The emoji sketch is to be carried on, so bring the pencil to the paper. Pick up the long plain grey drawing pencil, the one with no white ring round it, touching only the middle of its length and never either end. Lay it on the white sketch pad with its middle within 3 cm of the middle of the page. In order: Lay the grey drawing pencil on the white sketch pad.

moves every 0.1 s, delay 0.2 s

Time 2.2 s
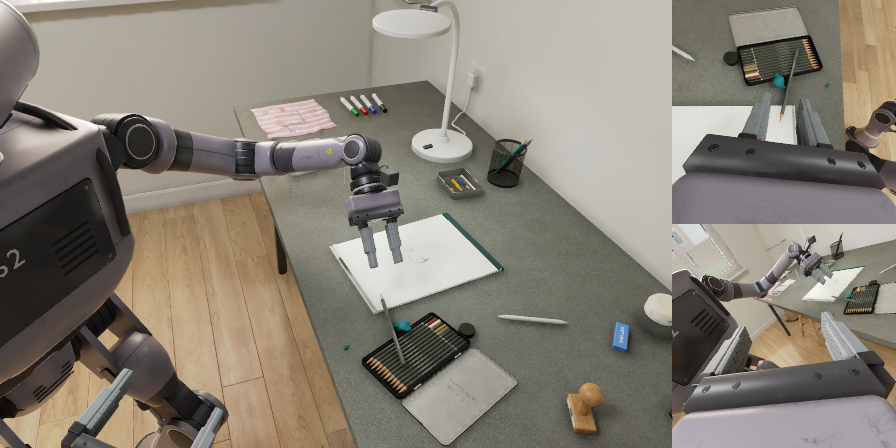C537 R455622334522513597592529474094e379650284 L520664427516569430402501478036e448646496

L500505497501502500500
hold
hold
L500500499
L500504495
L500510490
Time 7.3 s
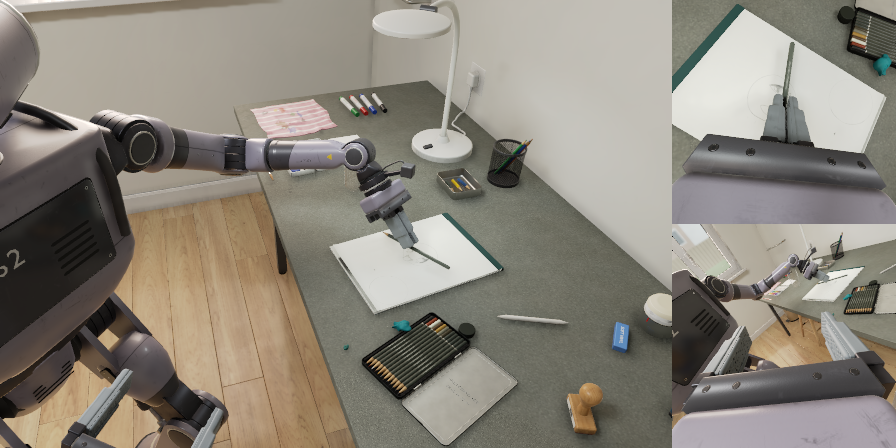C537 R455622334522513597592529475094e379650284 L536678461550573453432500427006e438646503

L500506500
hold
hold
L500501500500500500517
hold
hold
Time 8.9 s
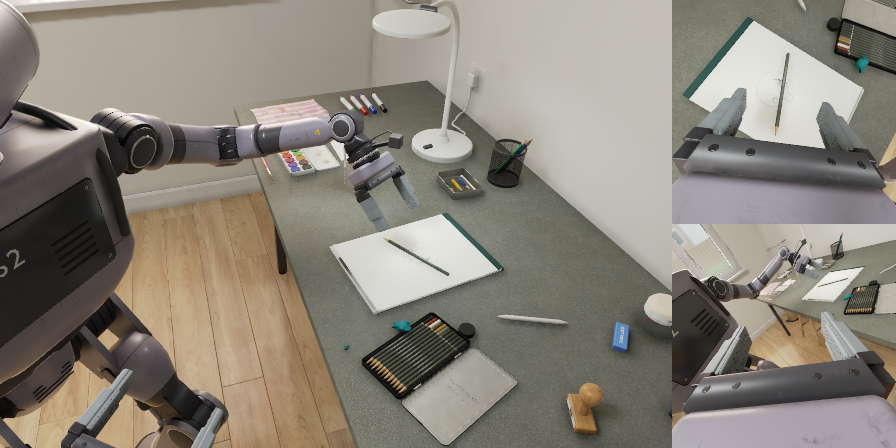C537 R455622334522513597592529475094e379650284 L527659470551573454432500426094e432642509

L492488508
hold
hold
L500500500
hold
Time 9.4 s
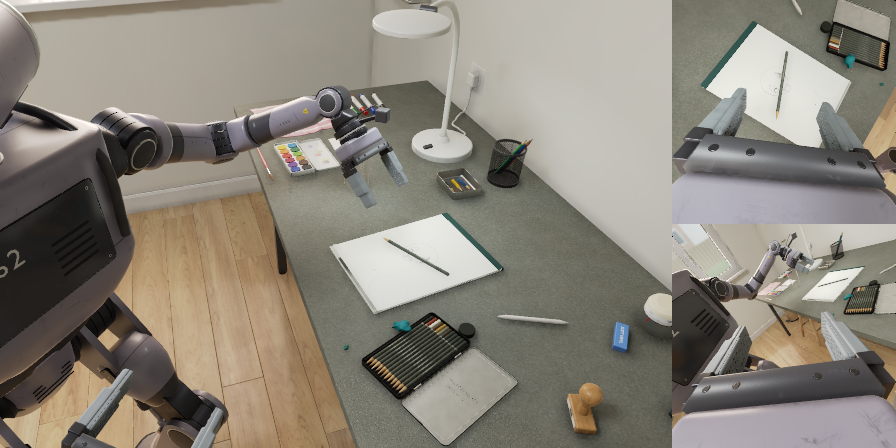C537 R455622334522513597592529475094e379650284 L523653474550573454432500427094e430641510

hold
hold
hold
hold
hold
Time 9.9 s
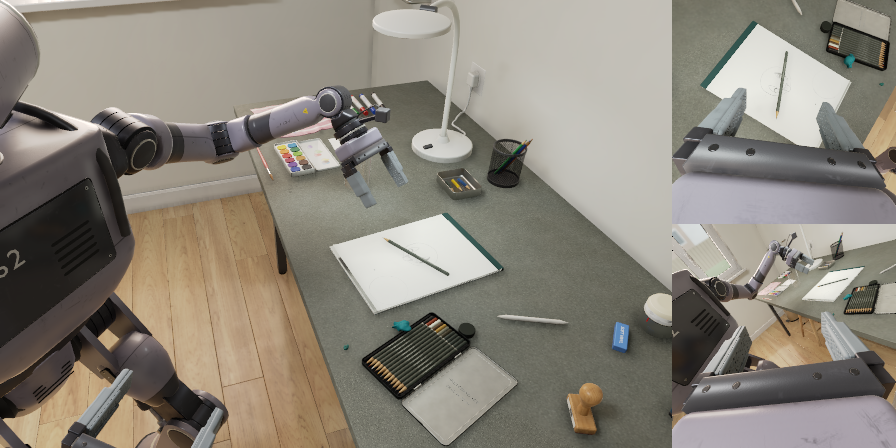C537 R455622334522513597592529475094e379650284 L523653474550573453432500427094e430641510

hold
hold
hold
hold
hold
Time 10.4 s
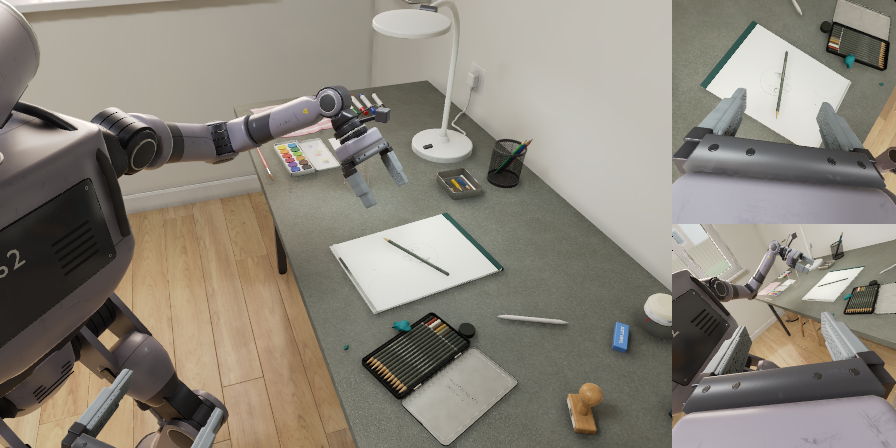C537 R455622334522513597592529475094e379650284 L523653474550573453432500427094e430641510

done
